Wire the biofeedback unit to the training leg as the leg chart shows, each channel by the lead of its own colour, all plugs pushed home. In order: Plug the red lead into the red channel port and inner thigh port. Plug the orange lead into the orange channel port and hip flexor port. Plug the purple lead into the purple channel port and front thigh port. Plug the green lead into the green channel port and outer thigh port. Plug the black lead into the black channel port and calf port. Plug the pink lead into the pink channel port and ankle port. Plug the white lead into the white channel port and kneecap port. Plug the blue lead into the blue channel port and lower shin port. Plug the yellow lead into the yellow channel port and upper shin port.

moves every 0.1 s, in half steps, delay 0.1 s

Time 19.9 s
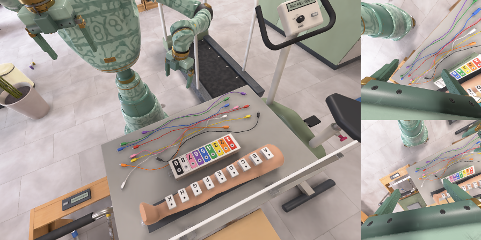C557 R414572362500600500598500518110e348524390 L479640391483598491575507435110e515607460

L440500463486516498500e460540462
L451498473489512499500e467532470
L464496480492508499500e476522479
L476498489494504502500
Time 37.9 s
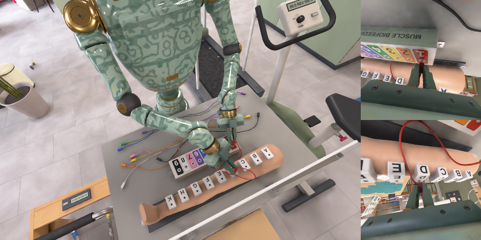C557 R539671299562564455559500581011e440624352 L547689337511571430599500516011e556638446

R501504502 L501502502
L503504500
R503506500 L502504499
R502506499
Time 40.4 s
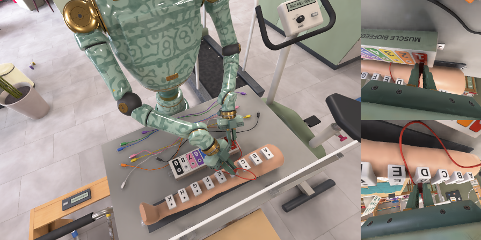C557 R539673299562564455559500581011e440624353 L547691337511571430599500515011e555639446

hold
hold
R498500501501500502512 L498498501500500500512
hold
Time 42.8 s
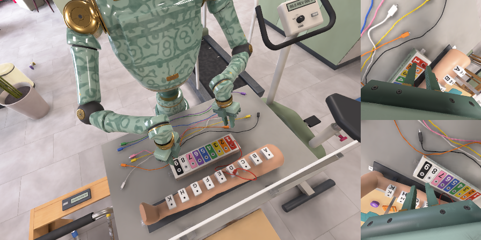C557 R474668311506599487539510592023e404620343 L543674355528593474570462440023e563632432

R403518513512494529500 L495518539524524479500
R403518513512494529500 L496522537524522479500e495502497
R402516511512494529500 L496526534524522479500e493502495
R403516513512494529500 L496530531524524479500e488506494
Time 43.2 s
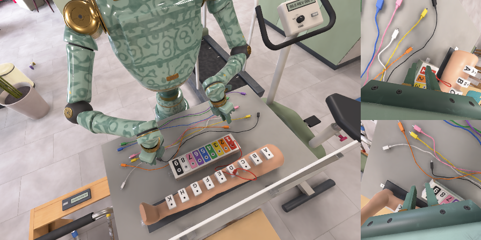C557 R451672313484599496532509594023e394617342 L542680364540590486550466420023e562633432

R403516513511494527500 L495534527524524481500
R403518513513494526500 L498538520522524480500
R405518511514494527500 L498536514524524479500
R406522513512494529500 L499534508524524479500
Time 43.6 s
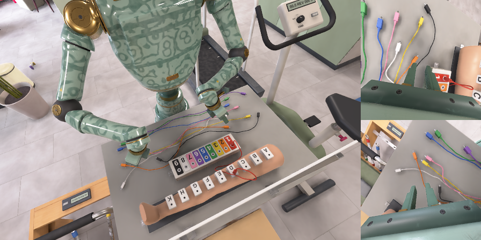C557 R431676316465594503526506596023e386614343 L542687368552585493529475408023e558634429

R413534510511494527500 L499530506522524480500
R426552510511494527500 L498528504522524480500
R445564508511494527500 L500526503522524480500
R469566506511494527500 L500522500524524479500
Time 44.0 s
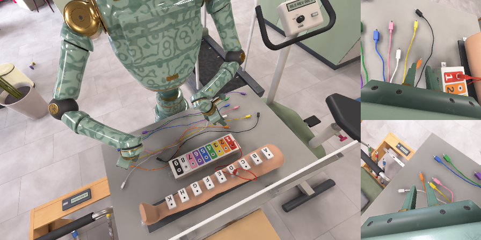C557 R417685317450586508521503598023e385616345 L542693369562578497512487402023e554635424

R487560503510494523500 L500520500521522481500
R498550501508494519500 L500518500516518485500
R501534502506496513500 L501512502511512491500
L501504502505504496500
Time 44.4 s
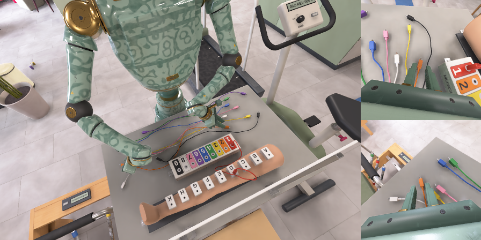C557 R416696318437576512517499598023e396622346 L542697369570571498497500400023e550635421

L498500501
R500500500 L498500501500500500500
hold
hold
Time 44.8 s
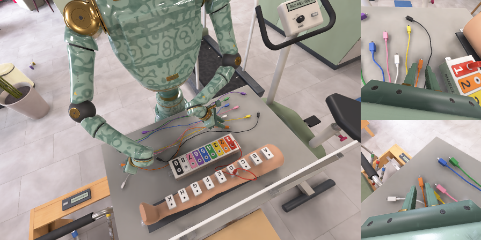C557 R416697318437577512517499599023e396622346 L542697369571571498497500400023e550635421

R484510502498498501500 L514512499
R469522506 L527524499
R472528507500498500500 L524528501500502500500
R485526504 L513524500
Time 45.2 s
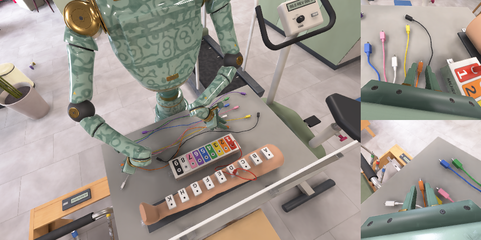C557 R411700318436576510516500599023e394623347 L546701368571571497497500400023e552634419

R494516502499498498500 L506514501500502500500
hold
hold
R500498500500500500477 L500500500500500500477
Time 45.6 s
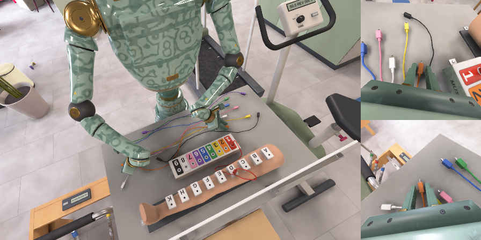C557 R410703318437577509515500599023e394623348 L547703368571571497496500400023e552634419

hold
R500500500
hold
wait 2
R503478500499500496500 L498484501495496504500
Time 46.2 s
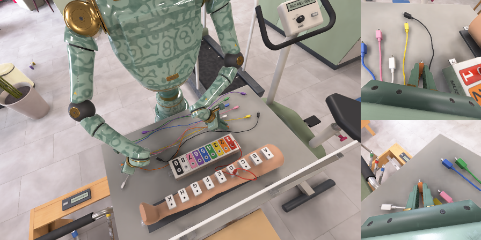C557 R410703318437577510515500599011e394623348 L547703368571571497496500400011e552634419

R510454500495502491500 L496470501492492509500e519496511
R518432501493506485500 L493458501487486513500e522496516
R532420502490508480500 L494448499482480516500
R549414505490510477500 L498438494480478520500
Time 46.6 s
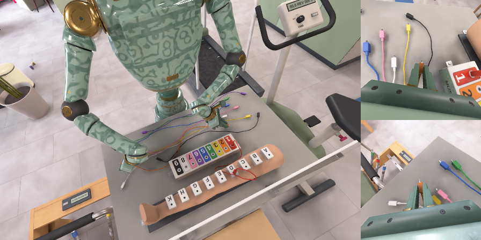C557 R414692318444582507517503598011e385618346 L545696368566575497504492400011e556633423

R566416507490510477500 L501428489480478520500
R580424508489510476500 L508426484479478519500
R587432510489508476500 L513424477479478519500
R593436511489508476500e525490480 L517426474479478519500e518492504
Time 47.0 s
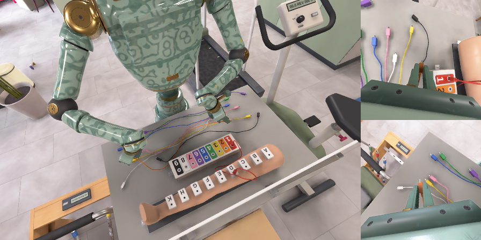C557 R428675320459591503525508597011e384612342 L546681366554584494522479405011e560633427

R594438513489508476500e531492481 L522430470479478519500
R593438511489508476500e534490478 L524432466480478520500
R593440511489508476500e537490476 L525432467480480520500
R594442513489508476500e543492477 L525430467479480519500
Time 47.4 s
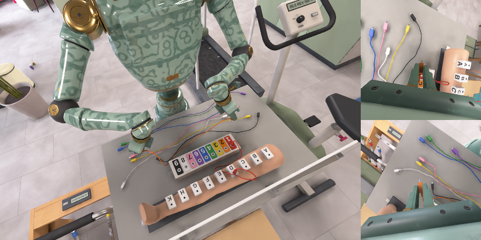C557 R448662322476597496532511594011e392610337 L551666359542590489541470414011e564630426

R594444513489508476500e548492480 L524430466479478519500
R598450512489508476500e556498487 L526432465480478520500
R601460512489508476500e562506492 L526434465479478522500e525474483
R604472512489508476500e568516500 L528438461478478520500e535466483
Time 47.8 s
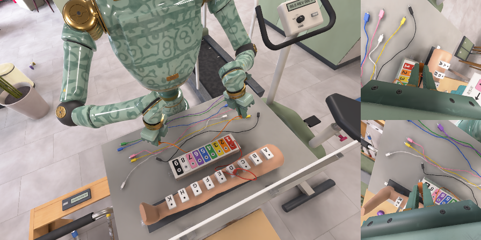C557 R472650325495599488541513590011e404609334 L557650351529593479561465429011e568626423

R608480512487508474500 L529442457479480519500
R610486513487508474500 L534448450480480520500
R610490513487508474500 L535456444479478522500
R610490513487508474500e574526526 L537466440478478520500
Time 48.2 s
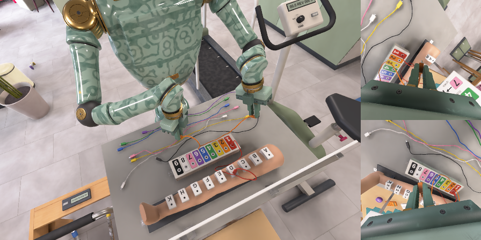C557 R492647328510598481548513587011e420613336 L563640341521593471574466443011e572621418

R610490513487508474500e573522532 L540474438478478520500
R610490513487508474500e572516530 L541480435478478520500
R608492512486508476500 L539488434479478519500
R607500513486508476500 L537510438479480519500
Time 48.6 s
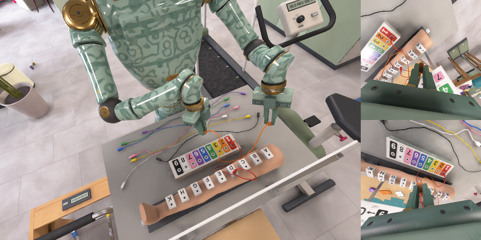C557 R516645331525592471555511583011e436616342 L572635328512590459587471461011e571619413

R603512511487508474500 L535528444476478519500
R584546510487508474500 L523552461476478519500
R559578507487506474500 L512570480479478519500
R529600505486506476500e484532525 L504576492479478519500
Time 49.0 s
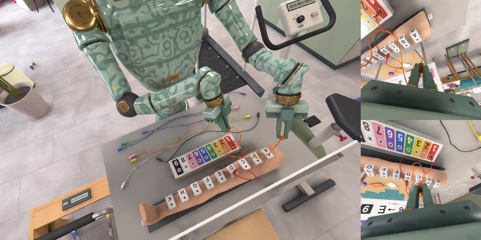C557 R536651333538584461562508578011e444619349 L578643317507584447596479480011e568622415

R507608502486508476500e470534523 L499576498478478520500
R497604500487508474500 L498568501478478520500
R496594501489506476500 L497558502479480519500
R496578501490506480500 L498546504482482516500
